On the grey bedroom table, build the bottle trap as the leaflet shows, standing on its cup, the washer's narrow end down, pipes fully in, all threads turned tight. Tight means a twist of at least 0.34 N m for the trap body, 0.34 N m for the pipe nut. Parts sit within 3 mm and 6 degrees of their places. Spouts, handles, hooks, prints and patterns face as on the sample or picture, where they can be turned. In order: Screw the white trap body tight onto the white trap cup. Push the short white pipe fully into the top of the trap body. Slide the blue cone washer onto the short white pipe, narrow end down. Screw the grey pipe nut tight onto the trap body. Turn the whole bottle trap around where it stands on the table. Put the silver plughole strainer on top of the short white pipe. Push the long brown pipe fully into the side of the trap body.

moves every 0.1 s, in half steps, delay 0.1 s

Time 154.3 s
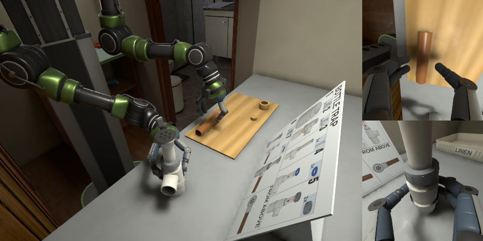C536 R482611354520534408402500479049t500468644i512534647m488535646e382544400 L517616423489599509574514435050t500534645i512467647m488467647e432548466

L496538504t500496500i500504500m500504500
L494538504t500495500i500505500m500505500
L496530504t500495500i500505500m500505500
L496518502t500495500i500505500m500505500
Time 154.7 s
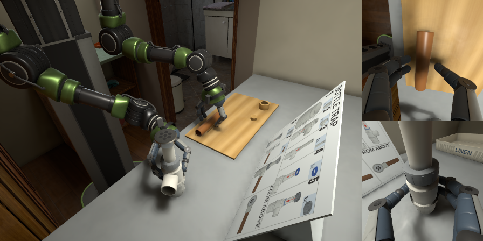C536 R482611354520534408402500479049t500468645i512534647m488534646e382544400 L516623423489599509574514435046t500532645i512469647m488469647e432548466

Lt500495500i500505500m500505500
Lt500495500i500505500m500505500
Lt500495500i500505500m500505500
Lt500495500i500505500m500505500
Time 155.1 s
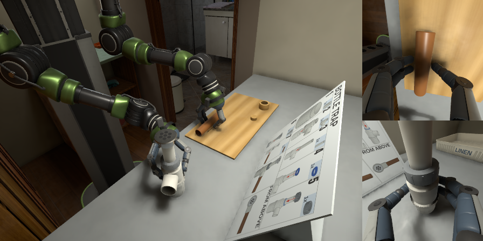C536 R482611354520534408402500479049t500468645i512534647m488534646e382544400 L516625423489599509574514435034t500526645i512475647m488475647e432548466

Lt500495500i500505500m500505500
Lt500499500i500501500m500501500
Lt500488496i500509497m500509497
Lt500476489i500519493m500518493
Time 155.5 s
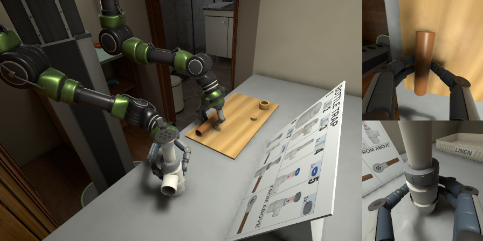C536 R482611354520534408402500479049t500468645i512534647m488534646e382544400 L516625423489599509574514435029t500523646i512478647m488478647e432548466

L498496502t500468483i500526489m500525489
L498486500
L496472498t500471485i500526489m500526489
L495448488502504498500
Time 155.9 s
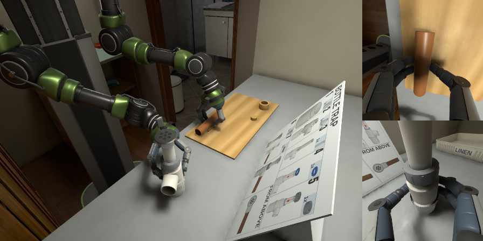C536 R482611354520534408402500479049t500468645i512534647m488534646e382544400 L516624423489599509574514435024t500520644i512478646m488479646e432548466

L491428474504510498500t500472486
L487410449506518496500
L482402429506526496500
L478398413508532496500
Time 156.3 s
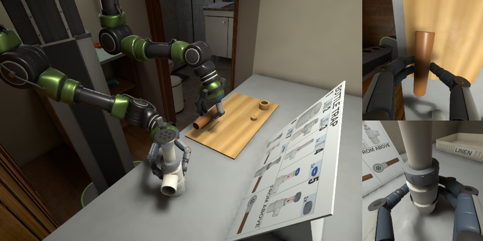C536 R482611354520534408402500479049t500468645i512534647m488534646e382544400 L514610416492599513568514429024t500520644i512478646m488479646e433548467

L475400407508534496500
L475402405510536497500
L475404405510536497500
L475404405510536497500
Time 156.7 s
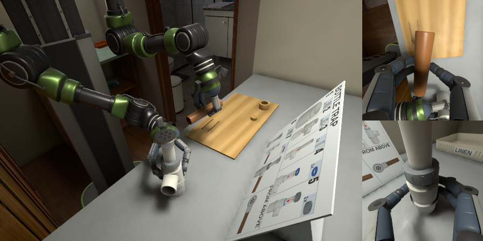C536 R482611354520534408402500479049t500468645i512534647m488534646e382544400 L510593400499598520552518417024t500520644i512478646m488479646e441549463

L475404405508536496500
L473406405508536496500
L473406403508536496500
L469412400510536497500
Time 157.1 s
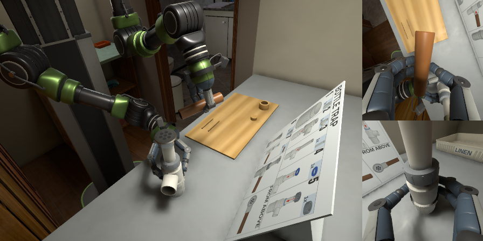C536 R482611354520534408402500479049t500468645i512534647m488534646e382544400 L507579385505597524536521409024t500520644i512478646m488479646e448549455

L465418396510538497500
L457430392510540497500
L452442387510540497500
L444462383510540497500
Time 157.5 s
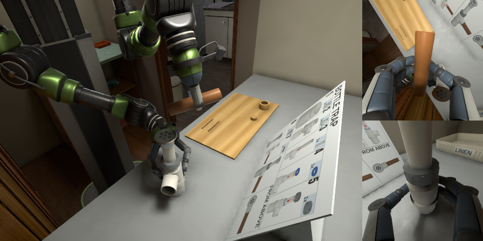C536 R482611354520534408402500479049t500468645i512534647m488534646e382544400 L500564365515595529512527404024t500520644i512478646m488479646e456545435

L438480383510540495500
L434500385510540495500
L431516390510540495500
L435528401510542497500
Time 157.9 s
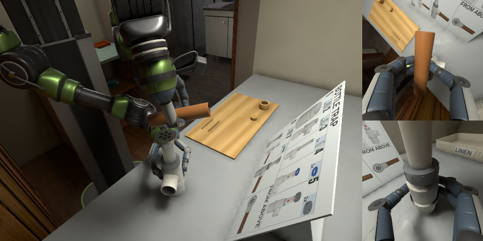C536 R482611354520534408402500479049t500468645i512534647m488534646e382544400 L491562347524592531493533406024t500520644i512478646m488479646e456541424

L444536415510544497500
L453540430510544497500
L463542442510544495500
L470542450510544495500
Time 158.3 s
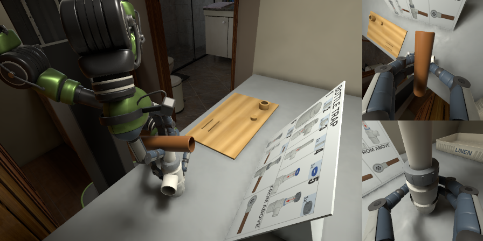C536 R482611354520534408402500479049t500468645i512534647m488534646e382544400 L482569331535589529468541415024t500520644i512478646m488479646e453535412

L474544457510546495500
L480542463510546495500
L482544467510546495500
L485542471510544495500
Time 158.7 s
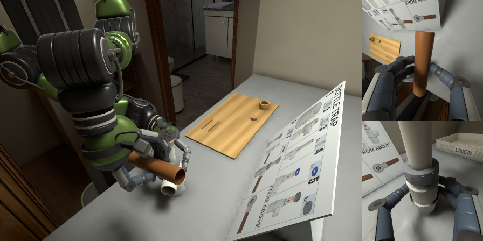C536 R482611354520534408402500479049t500468645i512534647m488534646e382544400 L478576324545586525450547427024t500520644i512478646m488479646e451533408

L485542473510544497500
L487542475512544497500
L489542477512544495500
L491542480512546495500
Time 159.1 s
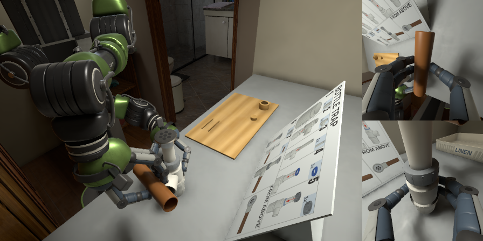C536 R482611354520534408402500479049t500468645i512534647m488534646e382544400 L477584319553583518435553446024t500520644i512478646m488479646e450531405

L493544482510546495500
L495542484510546495500t500472487i500527488
L495544486510544495500
L495544488512544495500
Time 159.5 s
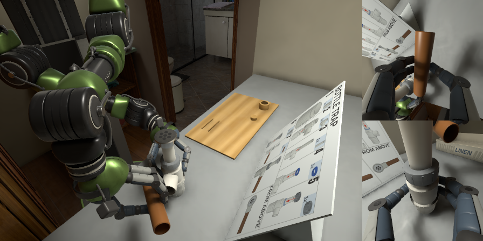C536 R482611354520534408402500479049t500468645i512534647m488534646e382544400 L476591315559580509425559470024t500520644i512479646m488479646e449529402

L495546490512544495500
L497548490512544495500
L498550494510542497500
L498550502510538497500
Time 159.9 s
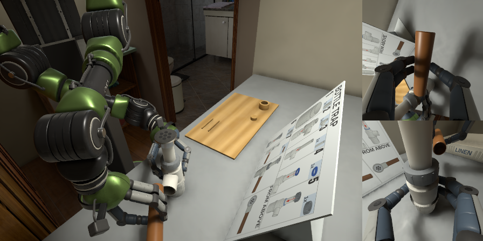C536 R482611354520534408402500479049t500468645i512534647m488534646e382544400 L475600313563578498422563495024t500520644i512479646m488479646e448527400

L499548510508530496500
L499540516504520498500
L501530520
L501518516
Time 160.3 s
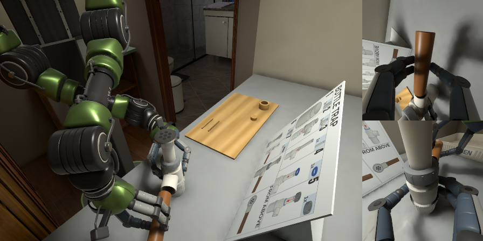C536 R482611354520534408402500479049t500468645i512534647m488534646e382544400 L475608314563577491424564510024t500520644i512479646m488479646e448526399

L499508510500500500500
hold
hold
hold
L502498508
